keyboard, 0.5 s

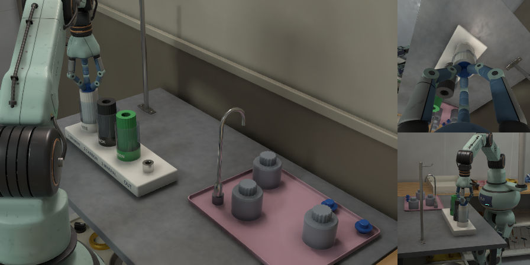R -317 643 1434, 1 100 -2, 73 0 69, 15, tips 0 -14 145, 13 8 145, -15 9 146. Base. Camera 1647, 0 49 87, 100 0 0

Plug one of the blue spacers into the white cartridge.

> r6 s1 z9 thumb 1 -29 15 index 35 19 23 middle -36 20 24
